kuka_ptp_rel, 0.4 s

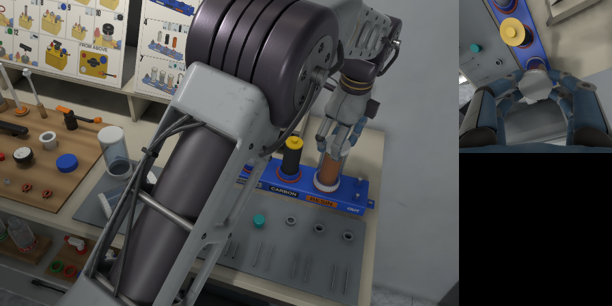R joints 17 43 75 1 62 5, 930 -196 161, 0 1 -100, 93 -38 0, 37, tips 19 -26 146, 18 27 146, -18 28 146, -18 -28 146. Torso joints 392. Camera 287 -162 748, 66 21 -72, 32 -95 2

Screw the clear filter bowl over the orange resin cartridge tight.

GRIP(43.9)
SET_thumb({thumb_x 1.1, thumb_y -21.2, thumb_z 5.9})
SET_index({index_x 0.0, index_y 31.3, index_z 9.8})
SET_middle({middle_x 0.0, middle_y 31.6, middle_z 9.7})
SET_ring({ring_x 0.0, ring_y -30.5, ring_z 9.5})
